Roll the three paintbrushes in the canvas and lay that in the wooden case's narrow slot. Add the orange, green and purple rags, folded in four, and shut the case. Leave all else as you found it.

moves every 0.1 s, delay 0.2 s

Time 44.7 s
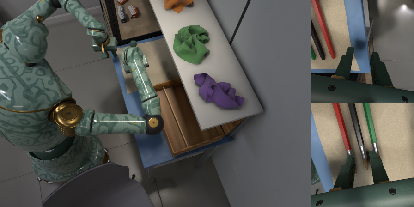C566 R480772414507596525596487526027e497738334 L446772437514599504401514509030e387723485

R488505481490515504500 L516508505498501506500
R488504481491515504500 L517508505498500506500
R488504481491515504500 L517507505498500506500
R488506482491514504500e499506501 L516507505499500505500
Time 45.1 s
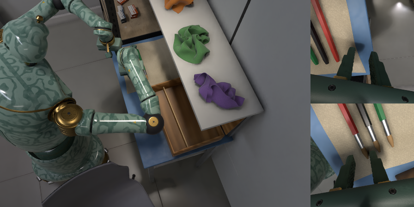C566 R475774406505599512600495506027e497737335 L450774438508600502401507513026e390723482

R490510488494509503500 L512510504499500503500
R494513495 L506513502
R497510499 L502509500
R499504499500500500500
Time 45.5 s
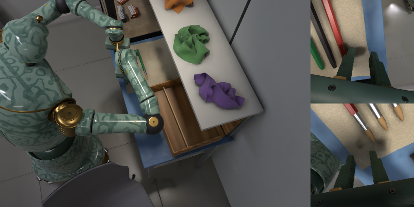C566 R470777400500600500599500488027e497739335 L457778440500600500401500513026e395724477

hold
hold
R500503500 L500503500
R500506499 L500507500
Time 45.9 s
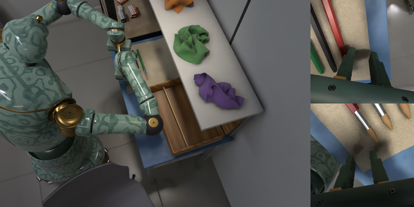C566 R469780399500600500599500487027e497741335 L458780440500600500401500513026e395726477

R500508498 L500509500
R500508498 L499507500
L499504500
hold
